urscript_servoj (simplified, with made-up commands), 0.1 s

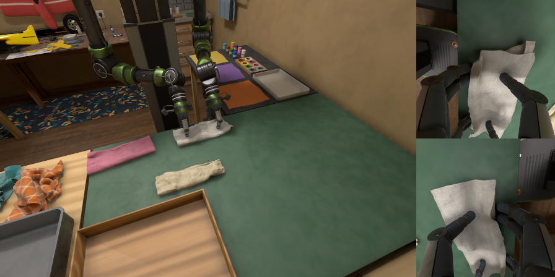R joints -51 -9 103 -38 -68 -120, 372 26 19, 10 0 -100, -99 4 -10, 38, tips 0 -27 146, 12 28 147, -12 28 147. L joints -14 -27 117 -16 -48 -156, 366 175 20, 8 0 -100, 99 7 8, 52, tips 0 34 146, 12 -35 147, -12 -35 147. Torso joints 663. Base. Camera 1029 -66 600, -68 21 -70, 33 94 -4
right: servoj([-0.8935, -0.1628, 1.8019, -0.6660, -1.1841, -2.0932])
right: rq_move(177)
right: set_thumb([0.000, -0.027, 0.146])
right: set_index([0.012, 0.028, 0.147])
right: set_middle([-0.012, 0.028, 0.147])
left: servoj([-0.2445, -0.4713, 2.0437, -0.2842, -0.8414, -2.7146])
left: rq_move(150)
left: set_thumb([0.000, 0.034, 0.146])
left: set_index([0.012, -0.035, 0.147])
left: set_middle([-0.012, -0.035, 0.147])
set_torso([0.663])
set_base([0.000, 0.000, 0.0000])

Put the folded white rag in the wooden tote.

right: servoj([-0.8971, -0.1616, 1.7887, -0.6819, -1.1778, -2.0717])
right: rq_move(196)
right: set_thumb([0.000, -0.022, 0.146])
right: set_index([0.012, 0.023, 0.147])
right: set_middle([-0.012, 0.023, 0.147])
left: servoj([-0.2436, -0.4725, 2.0351, -0.2888, -0.8249, -2.7071])
left: rq_move(187)
left: set_thumb([0.000, 0.029, 0.146])
left: set_index([0.012, -0.030, 0.147])
left: set_middle([-0.012, -0.030, 0.147])
